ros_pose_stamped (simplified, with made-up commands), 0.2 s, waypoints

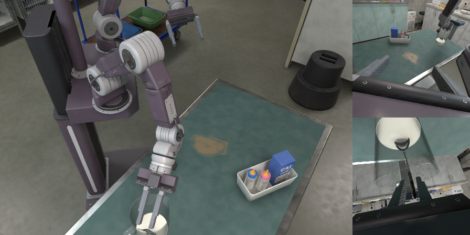R 139 -637 149, -39 -74 -55, 89 -46 0, 26. L 391 56 296, 11 -88 -46, -99 -7 -10, 110. Camera 169 -984 929, 11 68 -72, 99 -16 0
right_pose: {position: {x: 0.1388, y: -0.6374, z: 0.1493}, orientation: {x: 0.751, y: 0.457, z: -0.407, w: 0.247}}
right_gripper: {position: 0.0263}
left_pose: {position: {x: 0.3909, y: 0.0563, z: 0.2959}, orientation: {x: 0.608, y: -0.600, z: 0.409, w: 0.323}}
left_gripper: {position: 0.1100}

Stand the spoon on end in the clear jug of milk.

right_pose: {position: {x: 0.1411, y: -0.6345, z: 0.1542}, orientation: {x: 0.751, y: 0.457, z: -0.407, w: 0.247}}
left_pose: {position: {x: 0.3910, y: 0.0561, z: 0.2959}, orientation: {x: 0.607, y: -0.599, z: 0.409, w: 0.323}}
